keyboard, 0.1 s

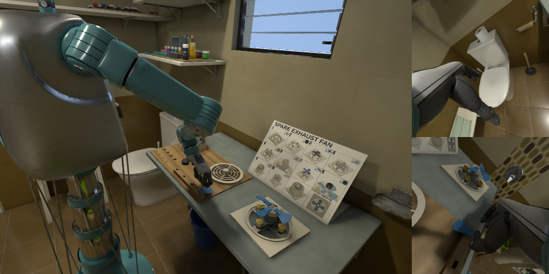R 7 555 718, 0 100 0, 58 0 -82, 15, tips 18 26 106, 17 68 108, 7 43 74. L -540 470 1222, 0 100 0, -28 0 -96, 96, tips 15 12 123, 21 -106 124, 4 -106 125. Base. Camera 627, 2 42 91, 100 -4 0

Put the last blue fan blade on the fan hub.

R> a1 f6
